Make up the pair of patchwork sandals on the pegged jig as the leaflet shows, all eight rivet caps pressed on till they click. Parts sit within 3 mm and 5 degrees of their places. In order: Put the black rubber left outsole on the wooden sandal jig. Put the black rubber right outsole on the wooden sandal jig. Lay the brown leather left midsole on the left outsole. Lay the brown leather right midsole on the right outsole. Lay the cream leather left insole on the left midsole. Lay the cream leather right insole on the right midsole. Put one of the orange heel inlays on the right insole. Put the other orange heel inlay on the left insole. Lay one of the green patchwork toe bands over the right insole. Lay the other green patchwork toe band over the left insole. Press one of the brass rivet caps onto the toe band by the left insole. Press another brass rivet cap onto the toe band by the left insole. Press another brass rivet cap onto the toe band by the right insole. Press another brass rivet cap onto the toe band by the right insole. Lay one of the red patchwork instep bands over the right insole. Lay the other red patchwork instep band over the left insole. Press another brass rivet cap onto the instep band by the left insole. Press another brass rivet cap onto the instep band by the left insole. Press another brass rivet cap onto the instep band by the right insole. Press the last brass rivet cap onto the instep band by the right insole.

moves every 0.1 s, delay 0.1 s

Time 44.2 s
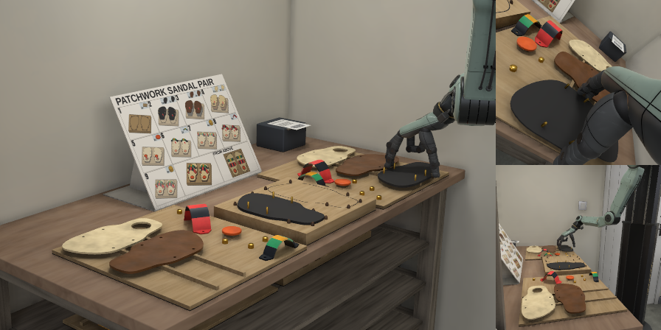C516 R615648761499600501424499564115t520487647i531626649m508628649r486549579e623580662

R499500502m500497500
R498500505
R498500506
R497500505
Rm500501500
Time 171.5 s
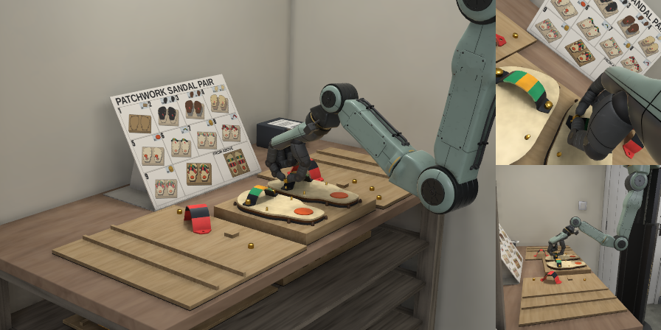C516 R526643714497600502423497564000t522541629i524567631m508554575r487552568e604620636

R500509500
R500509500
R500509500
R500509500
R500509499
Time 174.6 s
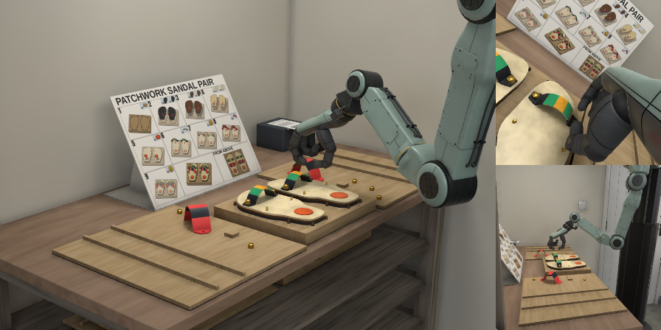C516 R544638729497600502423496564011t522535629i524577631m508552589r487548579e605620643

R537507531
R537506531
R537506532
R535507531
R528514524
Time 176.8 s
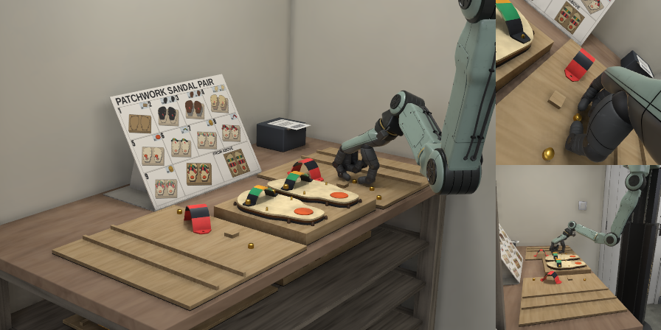C516 R575657754497600502423497564011t522535629i524577631m508552589r487548579e612617654

Ri501494500
Ri501494500
Rt500501500i501494500
Rt500502500i500494500
Rt500501499i500498498
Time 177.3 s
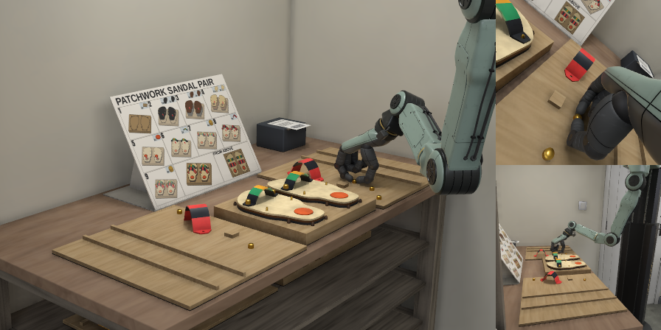C516 R575657754497600502423497564002t522540629i525568631m508552589r487548579e612617654

Rt501505497i501495496m500500497r500500498
Rt501510495i502491494m500500496r500500496
R500499499t501511494i502490494
R500493499t501512495i502489495m500500496r500500496
R498486499t501510496i502490496m500500496r500500497
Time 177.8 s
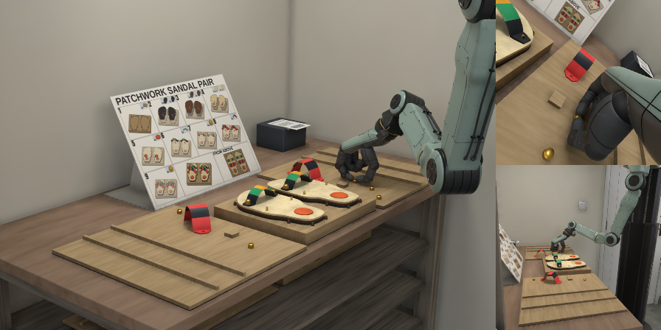C516 R575657754497600502423497564000t522541628i525566630m508552586r487549576e612617653

R489480493t501506498i501494498m500500496r500500497
R479478485t501505498m500500496r500501497
R469482479t501506497m500500496r500501497
R461486474t501507496i501494496r500501497
R458488471t501509496i501492496m500500497r500501497
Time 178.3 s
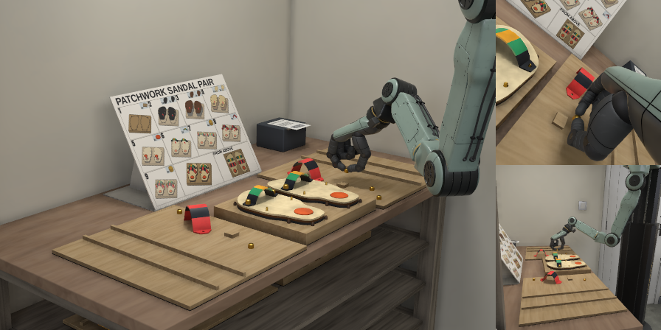C516 R566647748498600503423496564000t522541629i525566631m508553580r487549571e609618651

R459488472t501510496i502491495m500501497
R462489475t501511495i502490494r500501498
R468492478t501512494i502489493r499502499
R479500485
R490508493
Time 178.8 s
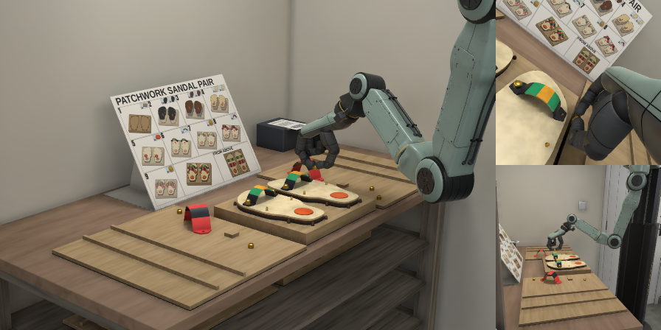C516 R544641734498600503423497564000t522541629i525566631m508554576r487551568e605619646

R497507498t501510495i502490494
R499502500t501506497i501494496m500501499
Rt501505498i501495497
hold
hold
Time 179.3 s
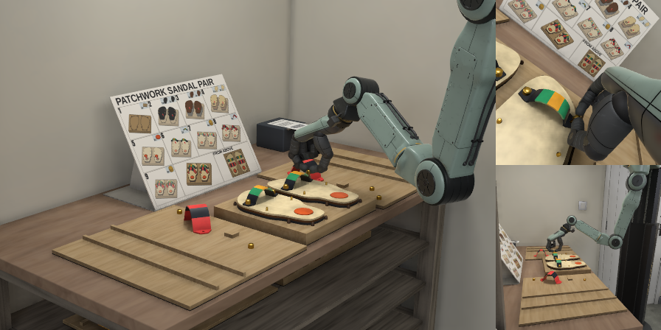C516 R541643733497600502423497564000t522541629i525566631m508554575r486552567e604619644

R500503500m500500501
R500507500
R499509499
R499509499
R500510500
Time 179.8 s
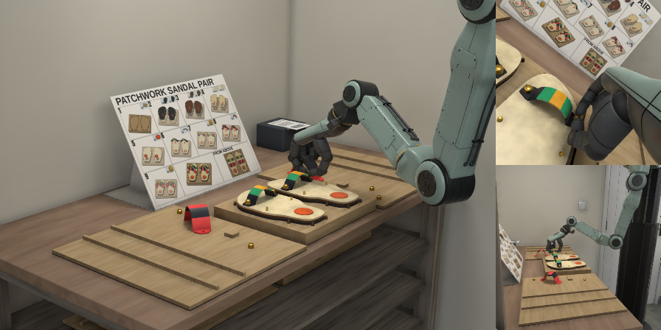C516 R541646733497600502423497564000t522541629i525566631m508554576r486552567e605619643

R501511500t501506497
Rt501507497i501493497
R500508499t501508497i501492496
Rt501509497i502491495
Rt501510497i502490495
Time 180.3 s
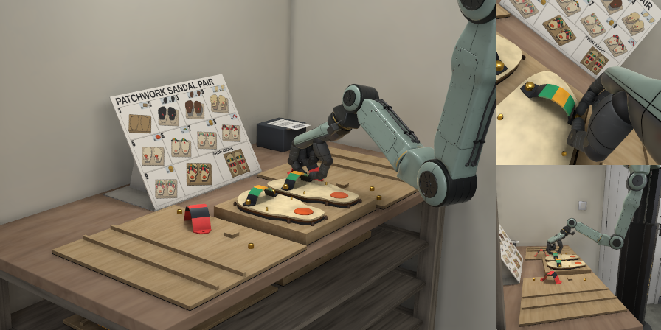C516 R541648733497600503423496564001t522541627i525567630m508555576r486552567e605619643

R500507499t501511496i502489494
R500504499t502511496
R500502499
R500499500
R500497500t502508497i502491495
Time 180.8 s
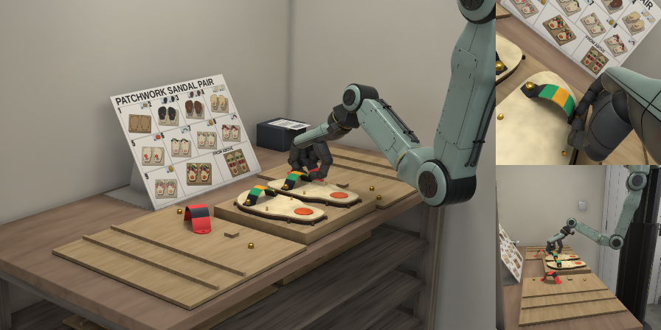C516 R541648733497600502423497564001t522541628i525566631m508555576r486552567e605619643

Rt500503499i500497499
R500498499t500500499i500501500
Rt500499500
Rt500498499
Ri500502500
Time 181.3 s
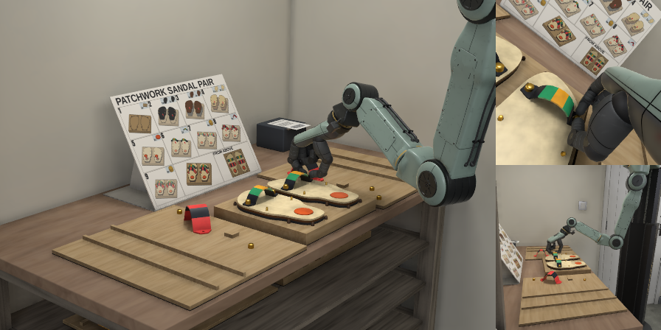C516 R541647733497600502423496564001t522540628i525567631m508555576r486552567e605619643

Rt500496500i500503500
Rt500494501i499508500m500499504r500498503
R500500500t500495501i499508500m500498508r501497507
Rt500498501m500498509r501497508
R500499500i499503500m500499508r501498508
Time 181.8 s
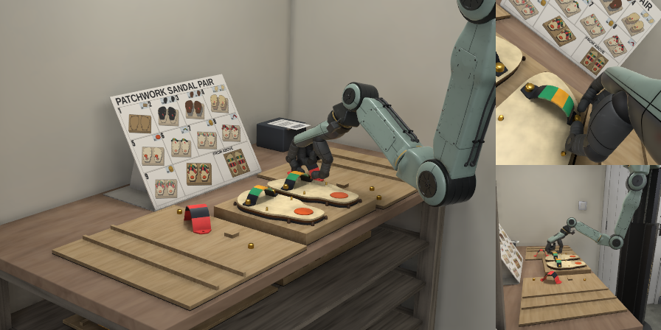C516 R541647732497600502423497564011t522534628i524575631m508553582r486550572e605619643

R500493501t500497501i499505500m500500506
R500488502500502500500t500493500i499508499r500500503
R500488505500508500500t500490500i499510499r500500502
R500490509500512500500t499489503i498510502m500500501
R500494511500515500500i498508503
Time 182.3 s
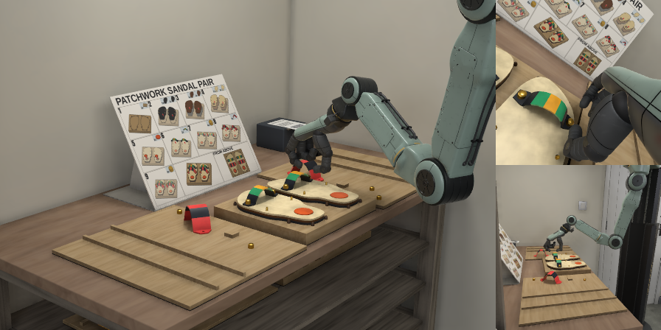C516 R541642734497600502429496570024t522526629i522586630m508552589r487548579e604619644

R500497512499517500500
R500498512500517500500i500502501
R500497512500518500500
R500497512500518499500
R500498513500517499500
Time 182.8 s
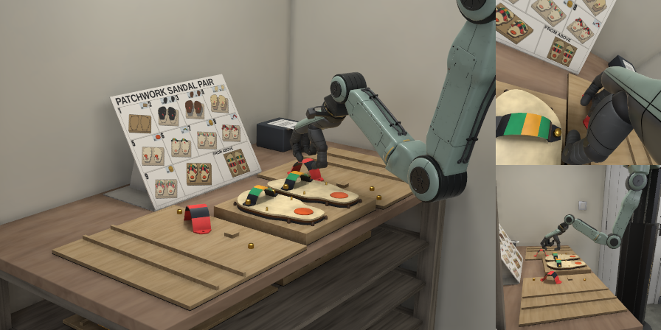C516 R541640741498600502456497590032t521521632i521592633m508552589r487548580e601618647

R500499512500517500500
R501498512501517500500
R501498512501517499500
R500498512500518499500
R500498513500518500500
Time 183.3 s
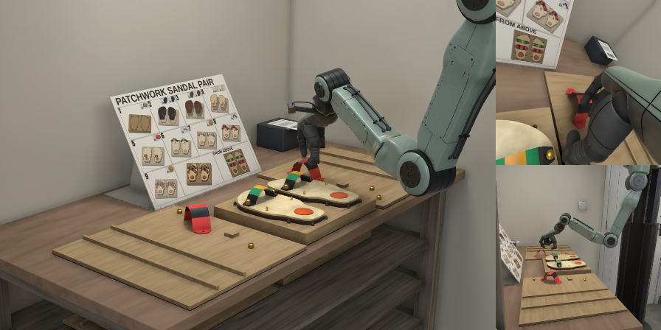C516 R542640748499600502488498599032t521521632i521592633m508552589r487548580e596616651

R500498512500517499500
R500498512500517499500
R500498512501518500500
R500498512501518500500
R500497512500517499500
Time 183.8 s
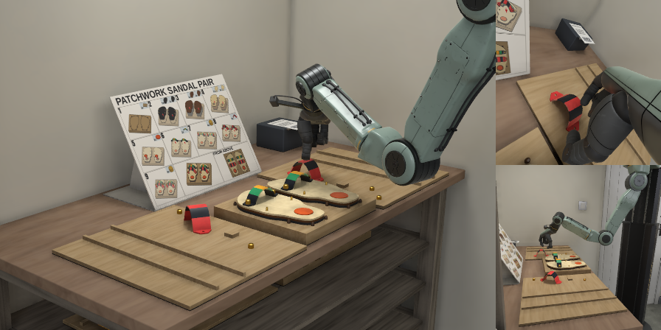C516 R542639755500600503523497597032t521521632i521592633m508552589r487548580e589612658

R500498513500517499500
R500498513500517500500
R500498512500517500500
R501500512501517499500
R501504511501516499500
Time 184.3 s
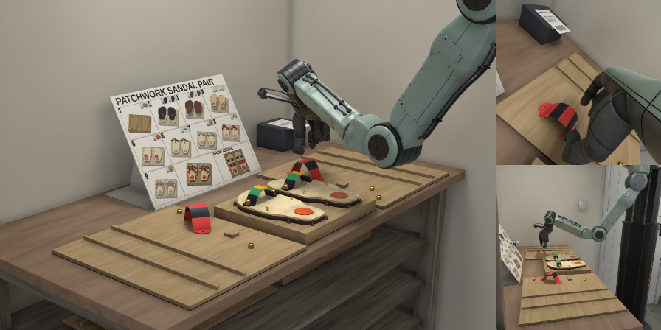C516 R543638762501600502554497584032t521521632i521592633m508552589r487548580e581606667

R500507509500513500500
R499511506500508500500
R500513502500504500500
R500508500
hold
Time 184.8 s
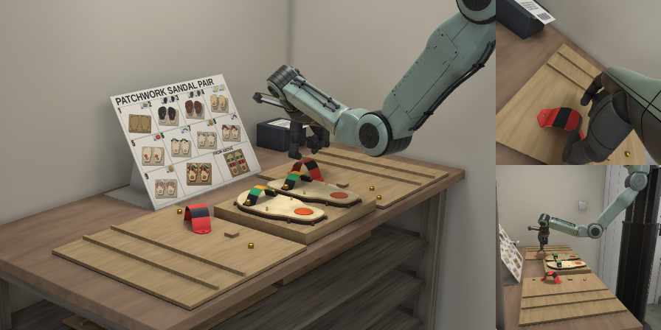C516 R543643766502600502568497573032t521521632i521592633m508552589r487548580e576601672

hold
R501505500
R501511500501500499500
R501513499
R500511499
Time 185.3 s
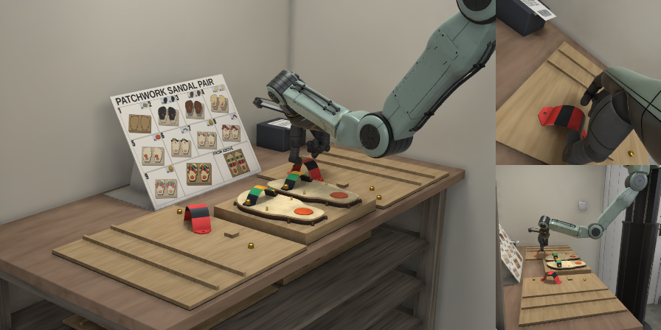C516 R543646766503600503568496573032t521521632i521592633m508552589r487548580e577601672

R500506500
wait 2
Rt501502497i500498497
Rt501505497i501495497
Ri501495498
Rt501504499i501496499
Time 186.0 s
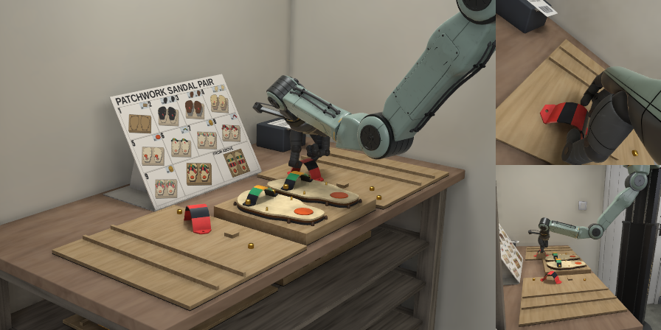C516 R543648766503600503568496573029t522523630i522590631m508552589r487548580e577602671

Rt500502500i500495500
Ri500495500
Rt500499500i500498500
Rt500502499m500500499r500500499
R500498500t500504499i500498499m500500496r500500497
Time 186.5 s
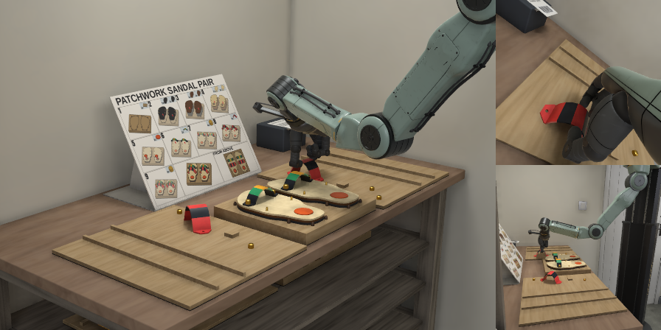C516 R543648766503600503568496573024t522525629i522584631m508552589r487548580e577602671

R500492500r500500496
R500484499500499500500t501504499i501496499m500500496
R500475494500495500500m500500496r500500496
R501470488499490500500m500500496
R501475483499485500500m500500496r500500497
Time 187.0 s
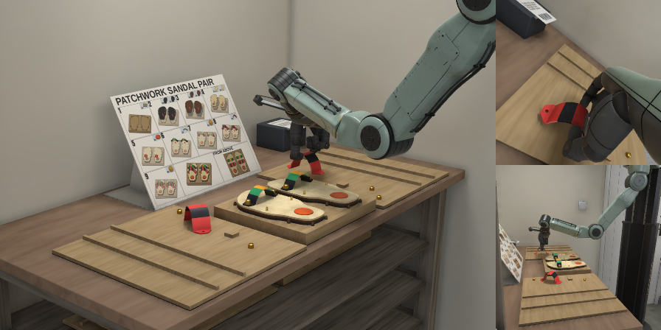C516 R543642765503600503565496576022t523527628i523584630m508552584r487548575e577602670

R501484481499482500500m500500496r500501497
R501491479499482500500
R501494479500482500500t499503499m500501498r500501498
R501496480500481500500r499501498
R501496480499481500500
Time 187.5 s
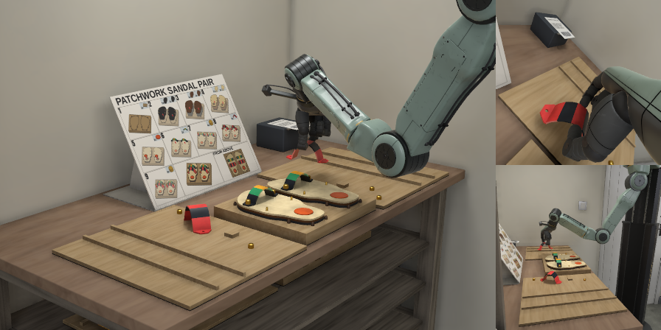C516 R543633754501600504537496593022t523528629i523584631m508553579r487549571e585610660

R501495479499482500500
R501495479499482500500
R501496480499481500500
R502496480499481501500
R502495480499482501500
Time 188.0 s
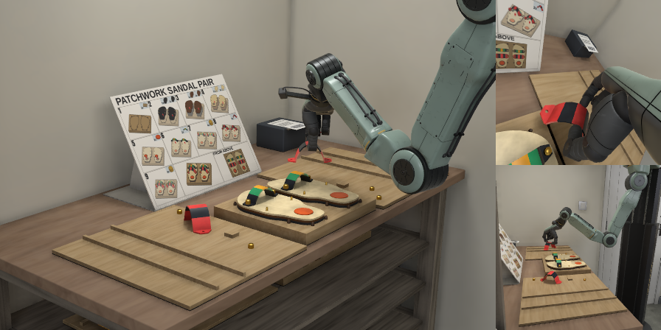C516 R543630743501600503501497600022t522528628i523584631m508553578r486550569e593615651

R501495480500482500500
R501495479500482500500
R501495479499482501500
R501495480499482501500
R501495480499481500500
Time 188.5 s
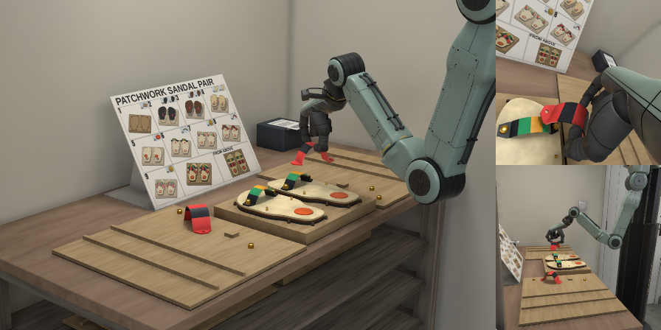C516 R544627731499600503466497594022t522528628i523584631m508553578r486550569e600619644

R501496480499481500500
R501497480500482500500
R501500480500482501500
R501503481499482501500
R501512485499486500500
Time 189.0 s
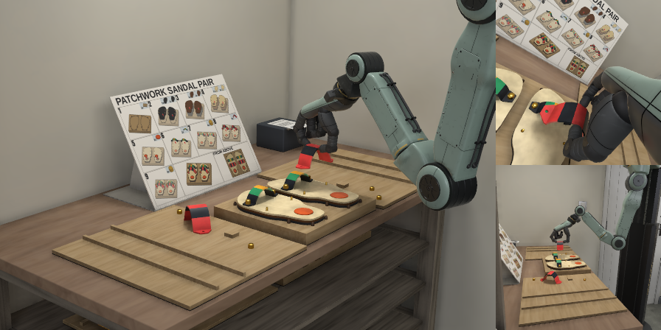C516 R544625720498600503435496576022t522528628i523584631m508553578r486550569e605620639

R501520489500490500500
R500521494500495500500
R500518498
R500510499t501503500i500495498r500501500
hold
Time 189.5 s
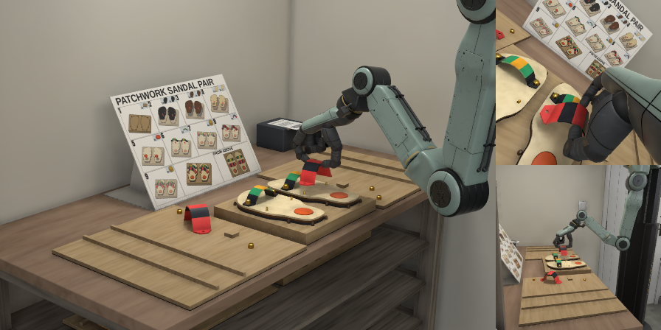C516 R544634714498600502423497564022t522528628i523584631m508553578r486550569e609621633

R500500500
hold
R500501500
R501504501500499501500
R502508501499499502500
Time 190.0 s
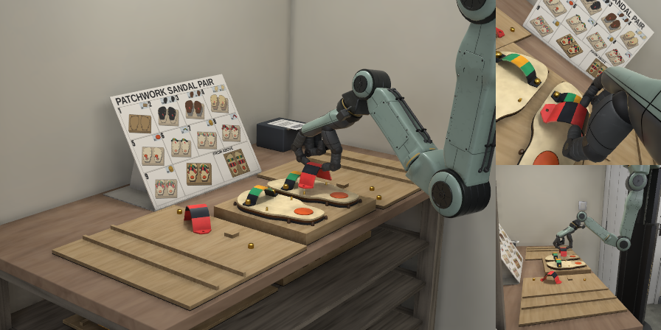C516 R544635714497600502424497564022t523527629i523584630m508553578r486551569e609621632

R502510500499500502500
R501509499
R500505500
R499502500t500503499i500497499
Rt500501500i500499500
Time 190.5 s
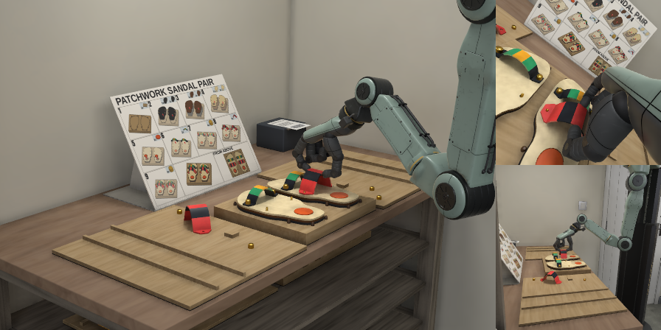C516 R544640714495600501423495564022t523527629i523584630m508553578r486551569e611621630

Rt500499500i500501500
hold
Rt500499500i500501500
Rt500499500
Rt500496500i500503500
Rt498493503i499507503m500499503r500499503
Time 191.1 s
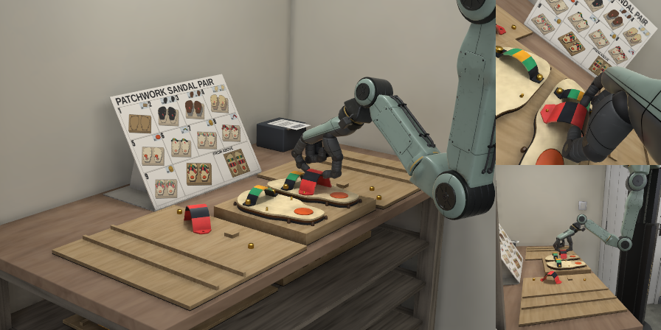C516 R544640714495600502423495564025t523526629i522586630m508553578r486551569e611622630

Rt499495503i499506503m500499507r500499506
Rt499498502i499503502m500499508r501498508
Rm500500507
Rr500499504
Rm500500503
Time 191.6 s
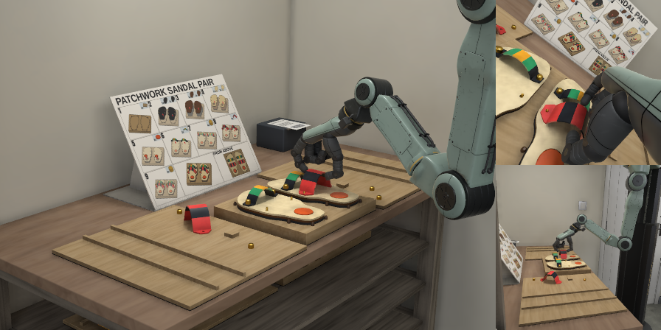C516 R544640714495600502423495564033t521520632i521592633m508552586r487549577e611622630

Rr500500502
Rm500500501
R500499500
R500493500
R497487498500498500500
R486487491500494500500
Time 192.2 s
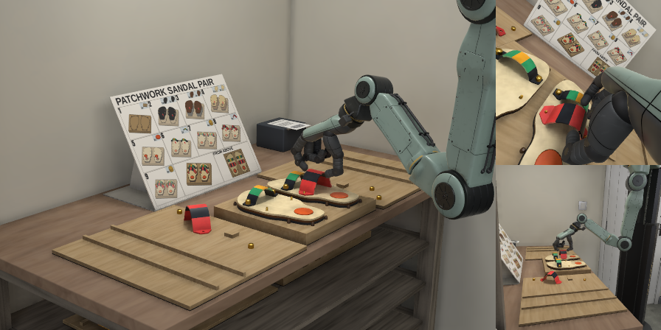C516 R544638714495600502423495564033t521520632i521592633m508552589r487549580e611621631

R474491485500489499500
R464496480501485499500
R459500476500484500500
R457501475500483500500
R457501475500482500500
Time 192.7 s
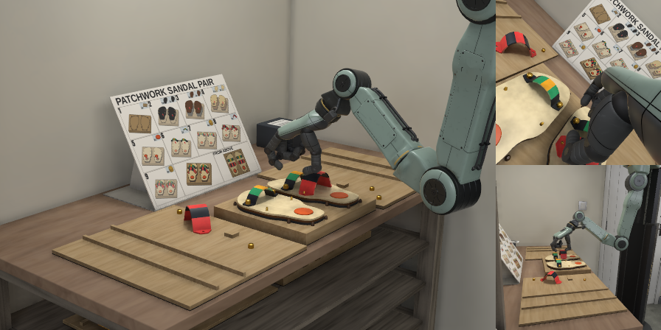C516 R526635704496600501410496543033t521520632i521592633m508552589r487549580e605621636

R457502475500482500500
R457502475499482501500
R457501475499482501500
R457501475500482501500
R457502475500482501500
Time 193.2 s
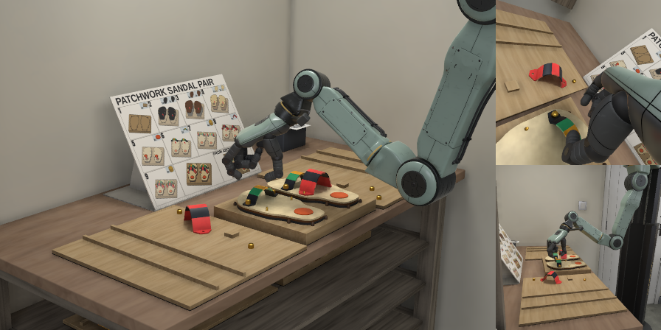C516 R502635691497600500400497509033t521520632i521592633m508552589r487549580e594618642

R457502475499483501500
R457501476500483501500
R458502476500483501500
R463506479499485501500
R470511483499488501500
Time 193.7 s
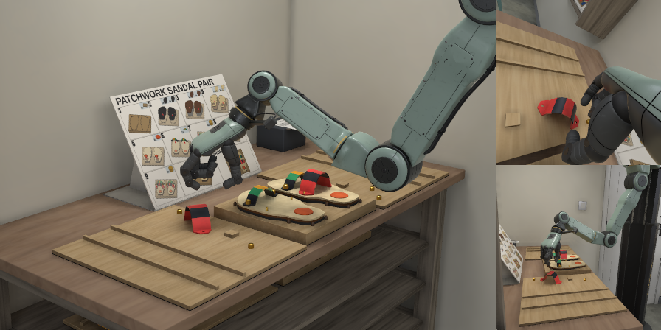C516 R478637678497600499403497476033t521520632i521592633m508552589r487549580e578612647

R483514490500493501500
R495515497
R500509500
hold
R500500501
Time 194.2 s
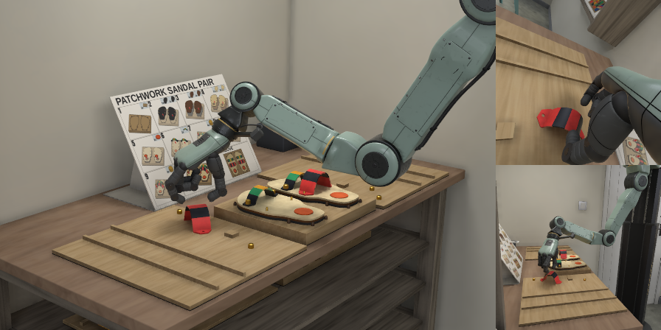C516 R472643674497600499405497467033t521520632i521592633m508552589r487549580e572609648

hold
R500502500
R500506500
R500510500500499500500
R500512500
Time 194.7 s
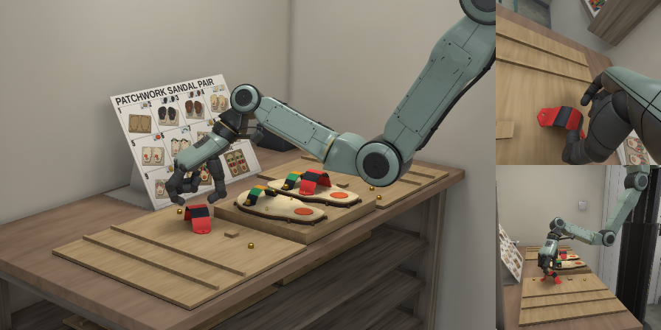C516 R472645674497600499406496467033t521520632i521592633m508552589r487549580e573609648

R500512501
R500507500
hold
hold
Rt501502497i501498497
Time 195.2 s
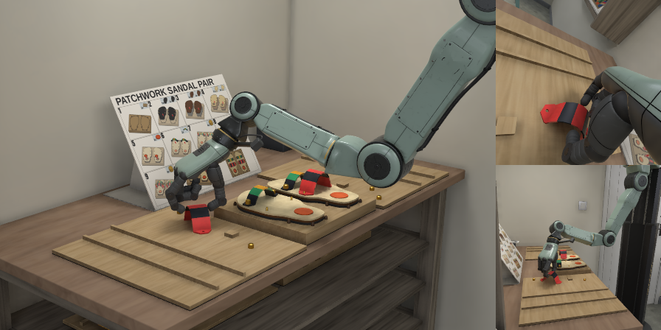C516 R472649674497600499406496467033t521520632i521592633m508552589r487549580e573610647

Rt501505497i501495497
Rt501505497i501495498
Rt500504499i500496500
Ri501495500
Ri501495500
Rt500501500i500498500
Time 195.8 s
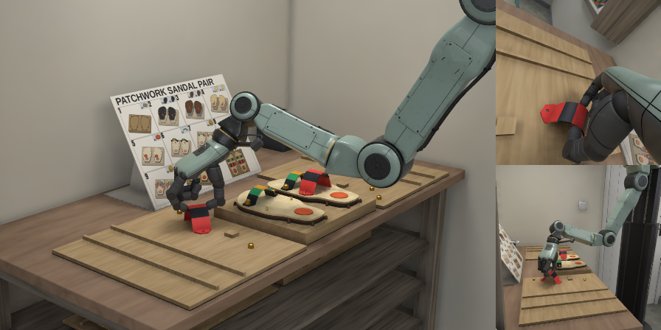C516 R472649674497600499406496467024t522526629i522585631m508552589r487549580e573610647

Rt500502499i500499499m500500499r500500499
R500499500t500504499i500498499m500500496r500500496
R500493500
R501485501t501504499i501496499m500500496r500500496
R504476501500502500500m500500496r500500497
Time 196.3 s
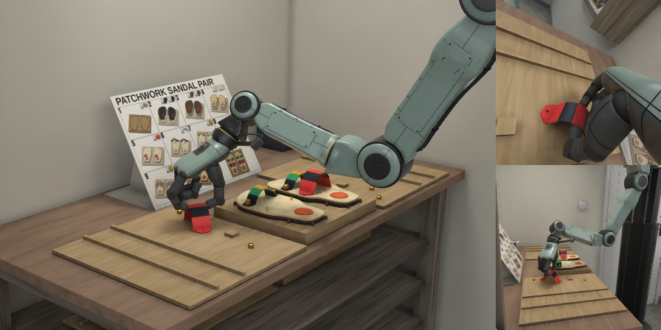C516 R472647674497600499406496467022t522527629i522584630m508552586r487549576e573610648

R508469502500506500500m500500496r500500497
R517471504500511499500m500500496r500500497
R524477506499514499500i500495499m500500496r500501497
R528485507499516500500
R529491507500517499500m500501498r500501498
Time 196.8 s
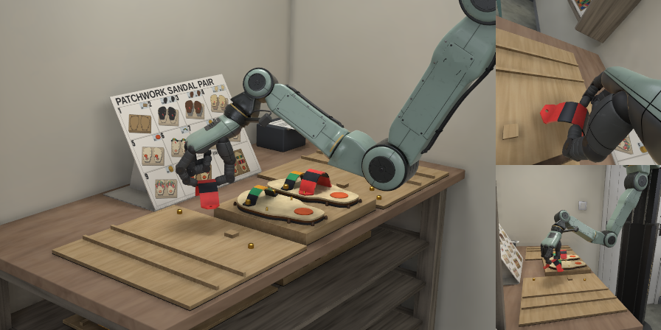C516 R479633676496600499402496482021t523528628i523584631m508552580r487549572e577612646

R528495507500518499500
R528495507500518499500
R529495507500517499500
R528495507500517499500
R528495507500517499500
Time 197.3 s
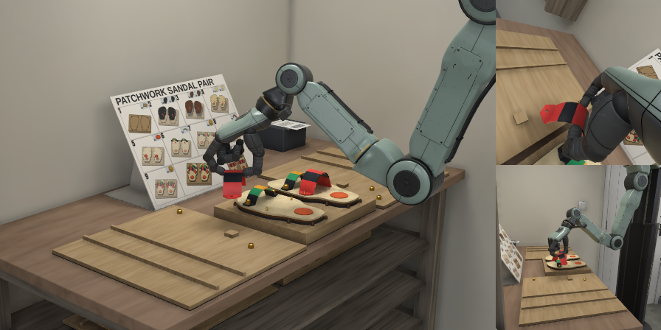C516 R495629680496600500401496515022t523528629i522584631m508553578r487550570e589617640

R528495507500518499500
R528495507501518499500
R529495507501517499500
R528498507500517499500
R526503507500516499500
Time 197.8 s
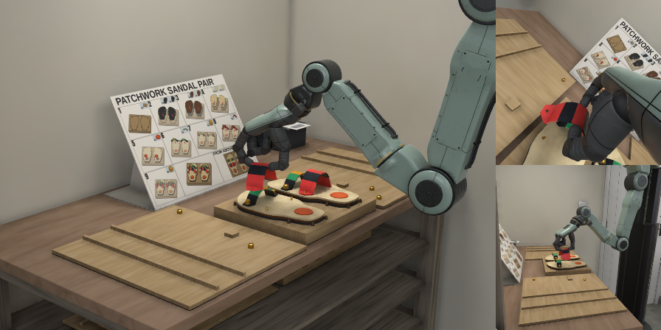C516 R511626683496600501412496547022t523528629i522584631m508553578r487550570e599620634

R520512505500512499500
R513521503500508500500
R506522502
R502517501501501499500
R500509500
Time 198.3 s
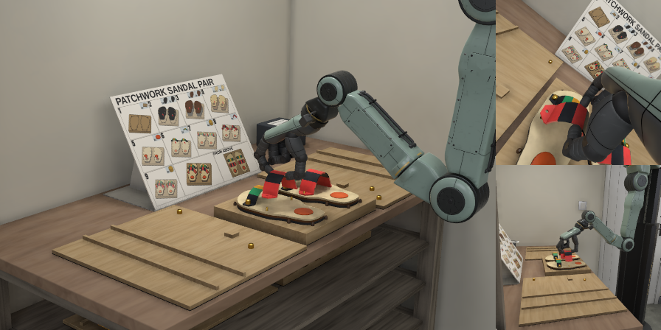C516 R520633686497600501423496564022t523528629i522584631m508553578r487550570e608622627

hold
hold
Rt499503499r500501499
hold
R501502500500500502500
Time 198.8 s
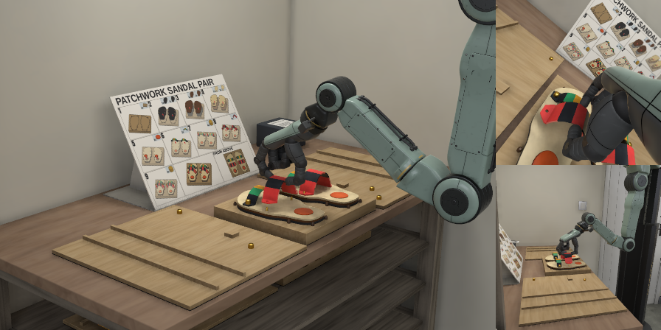C516 R520635686497600502423497564022t523528629i522584631m508553578r487550570e609622627

R501505500501500503500
R501507499501499503500
R501507499501499502500
R501508500501500501500
R500507500
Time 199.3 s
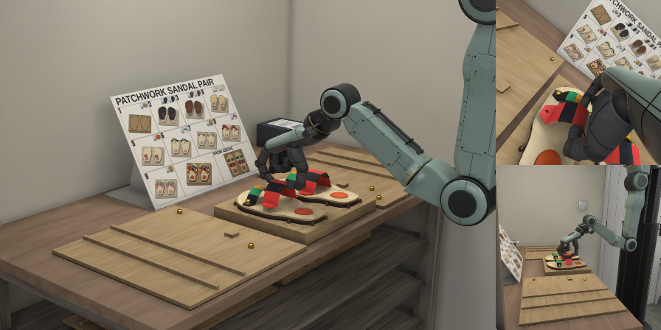C516 R520638685494600503423493563022t522528628i522584631m508553578r487551569e613622624

R500505500
Rt500501500i500496499
Ri500499500
Rt500499500i500501500
hold
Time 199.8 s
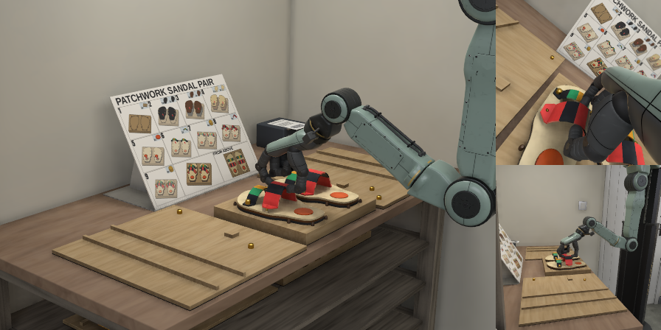C516 R520640686493600504423492563021t522528628i523584630m508553578r487551569e614622623

Rt500498500i500502500
Rt500498500i500502500
Rt500496500i500504500m500500501r500500501
Rt499494504i499506503m500499505r500498505
Rm500500507r500498507
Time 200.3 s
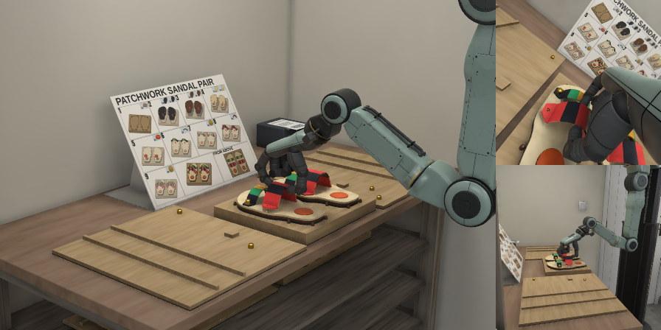C516 R520640686493600504423492563025t522526628i522587631m508553578r487551569e614622623

Rm500500507r500498508
Rm500500506
Rr500500503
Rm500500503r500500502
hold
